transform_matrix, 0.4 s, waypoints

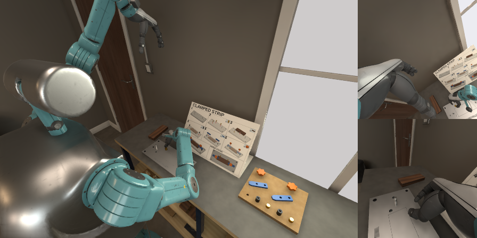R 505 65 73, -29 44 -85, 83 56 1, 11, tips 16 28 124, 16 66 125, 7 43 69. L 480 31 640, 0 0 -100, -100 0 0, 96, tips 15 12 123, 21 -106 124, 4 -106 125. Base. Camera -19 -474 760, 64 52 -56, 58 -81 -7
right matrix: -0.479 0.830 -0.285 0.505 0.706 0.558 0.437 0.065 0.522 0.008 -0.853 0.073; gripper: 0.011; thumb: 0.016 0.028 0.124; index: 0.016 0.066 0.125; middle: 0.007 0.043 0.069
left matrix: 0.000 -1.000 -0.003 0.480 -1.000 0.000 -0.001 0.031 0.001 0.003 -1.000 0.640; gripper: 0.096; thumb: 0.015 0.012 0.123; index: 0.021 -0.106 0.124; middle: 0.004 -0.106 0.125
base: 0.000 0.000 0.000

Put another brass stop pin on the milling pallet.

right matrix: -0.520 0.830 -0.201 0.505 0.770 0.557 0.310 0.066 0.370 0.006 -0.929 0.093; gripper: 0.012; thumb: 0.015 0.027 0.125; index: 0.015 0.066 0.125; middle: 0.007 0.043 0.074
left matrix: 0.000 -1.000 0.000 0.480 -1.000 0.000 0.000 0.031 0.000 0.000 -1.000 0.640
base: 0.000 -0.001 -0.001
